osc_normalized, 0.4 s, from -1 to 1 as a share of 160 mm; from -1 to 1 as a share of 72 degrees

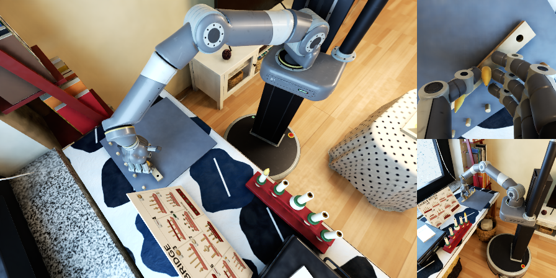R 685 -343 48, 0 -1 -100, 89 45 0, 14, tips 0 -20 176, 30 16 178, 0 18 178, -30 14 178. Base. Camera 792 99 831, -39 -30 -87, -55 83 -4

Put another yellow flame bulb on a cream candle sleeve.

[0.001, -0.001, 0.060, 0.000, 0.000, 0.000, 1.00, 0.000, 0.004, -0.003, 0.000, -0.001, 0.000, 0.000, 0.001, -0.001, 0.000, -0.008, -0.001, 0.000, 0.000, 0.000]
